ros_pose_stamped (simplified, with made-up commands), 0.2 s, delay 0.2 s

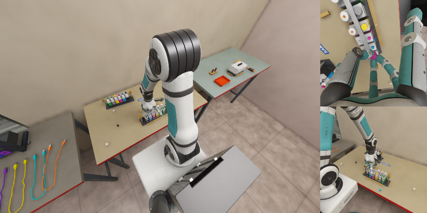R 436 -28 146, 0 1 -100, -29 96 1, 10, tips 0 -13 146, 100 -32 140, 8 10 146, -8 10 147, -89 -29 145. Base. Camera 3 148 861, 49 -31 -82, -53 -85 0
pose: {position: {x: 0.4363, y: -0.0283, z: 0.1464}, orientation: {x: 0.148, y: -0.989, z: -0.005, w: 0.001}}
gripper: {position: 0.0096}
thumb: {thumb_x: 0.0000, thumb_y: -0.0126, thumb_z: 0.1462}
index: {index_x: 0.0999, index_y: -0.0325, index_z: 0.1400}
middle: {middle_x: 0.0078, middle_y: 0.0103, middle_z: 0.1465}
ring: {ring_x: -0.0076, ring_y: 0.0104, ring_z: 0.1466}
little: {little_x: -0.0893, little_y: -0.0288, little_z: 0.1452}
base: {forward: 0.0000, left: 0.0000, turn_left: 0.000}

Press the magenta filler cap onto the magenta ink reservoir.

pose: {position: {x: 0.4387, y: -0.0599, z: 0.1307}, orientation: {x: 0.149, y: -0.989, z: 0.000, w: 0.002}}
gripper: {position: 0.0000}
thumb: {thumb_x: 0.0000, thumb_y: 0.0041, thumb_z: 0.1357}
index: {index_x: 0.1000, index_y: -0.0322, index_z: 0.1402}
middle: {middle_x: -0.0013, middle_y: -0.0016, middle_z: 0.1378}
ring: {ring_x: 0.0013, ring_y: -0.0016, ring_z: 0.1379}
little: {little_x: -0.0898, little_y: -0.0290, little_z: 0.1447}
base: {forward: 0.0000, left: 0.0001, turn_left: 0.000}
